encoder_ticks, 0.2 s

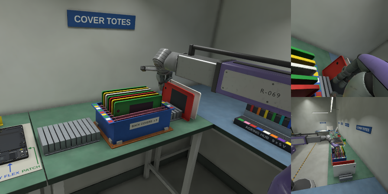R joints -6 89 135 -46 -62 58, 776 -38 209, 11 -24 -96, 74 -63 24, 16, tips 15 32 121, 24 63 123, 6 63 123, -9 31 78, -19 32 71. Torso joints 691. Base. Camera 51 597 539, 74 -55 -38, -57 -82 9
1975,3058,135,1529,1347,2711,16,15,32,121,24,63,123,6,63,123,-9,31,78,-19,32,71,691,0,0,2048

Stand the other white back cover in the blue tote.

2014,3059,175,1493,1254,2803,16,15,32,121,24,64,123,6,63,123,-9,31,77,-18,32,71,691,0,0,2048
